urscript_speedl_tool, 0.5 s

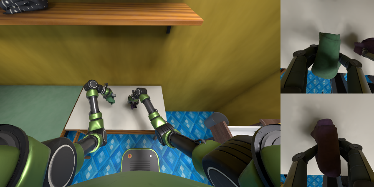R -65 821 467, -1 99 15, 99 0 10, 17, tips 0 -16 144, 12 17 146, -12 18 146. L -271 720 469, 0 98 21, 100 -1 2, 14, tips 0 16 144, 12 -15 146, -12 -16 146. Base. Head 0 54. Camera 921, 0 81 58, 100 0 0

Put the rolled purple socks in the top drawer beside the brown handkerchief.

speedl(in_tool([0.002, 0.013, -0.039, 0.00, 0.03, 0.02]), a=5) # right
rq_move(252) # right
set_thumb([0.000, 0.000, 0.000]) # right
set_index([0.000, 0.000, 0.000]) # right
set_middle([0.000, 0.000, 0.000]) # right
speedl(in_tool([0.000, 0.000, 0.000, 0.00, 0.00, 0.00]), a=5) # left
rq_move(255) # left
set_thumb([0.000, 0.000, 0.000]) # left
set_index([0.000, 0.000, 0.000]) # left
set_middle([0.000, 0.000, 0.000]) # left
set_base([0.000, 0.000, 0.000])
set_head([0.00, 0.00])
